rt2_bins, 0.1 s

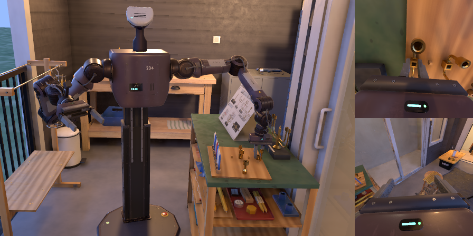R 493 -266 324, 77 54 -34, 58 -81 3, 110. L 322 576 28, 0 0 -100, -31 -95 0, 19. Base. Camera 1600 -259 725, -90 27 -33, 28 96 4

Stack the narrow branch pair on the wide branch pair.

0 128 128 128 128 128 128 0 128 128 134 128 128 128 255 128 128 128
